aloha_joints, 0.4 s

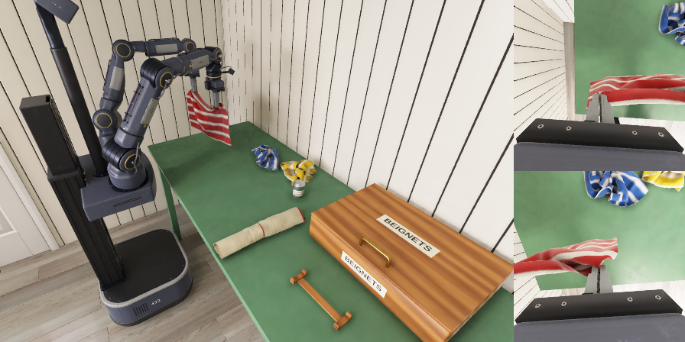R joints -25 38 1 58 -18 93 26, 531 -72 332, -1 0 -100, 1 -100 0, 2. L joints -19 29 -15 64 -13 90 6, 528 220 332, 0 0 -100, 0 -100 0, 2. Torso joints 508. Base. Camera 19 -1288 794, 43 72 -55, 85 -52 -1
[-0.337, 0.505, -0.267, 1.114, -0.219, 1.570, 0.108, 0.02, -0.437, 0.666, 0.011, 1.005, -0.320, 1.628, 0.448, 0.02, 0.508, 0.000, 0.000, 0.000]

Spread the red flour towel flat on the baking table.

[-0.337, 0.505, -0.267, 1.113, -0.219, 1.571, 0.109, 0.00, -0.437, 0.666, 0.011, 1.005, -0.320, 1.628, 0.449, 0.00, 0.508, 0.000, 0.000, 0.000]
